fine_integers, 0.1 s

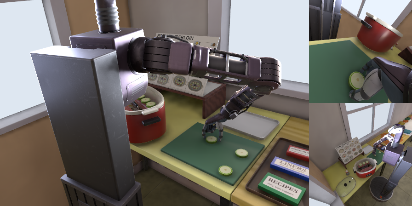R 339 -229 28, -21 -2 -98, -9 100 0, 34, tips 13 7 104, 12 70 105, 5 36 62, -8 34 55, -18 33 50. Base. Camera -515 -519 628, 75 50 -43, 52 -85 -8
33944,-22891,2793,1275,-29284,126,3365,1258,721,10450,1233,7045,10514,515,3648,6205,-826,3374,5520,-1802,3304,4955,0,0,0

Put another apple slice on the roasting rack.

33949,-22896,2351,1267,-29299,138,3507,1258,621,10450,1233,7245,10514,514,3644,6171,-826,3374,5620,-1802,3304,5055,2,20,2
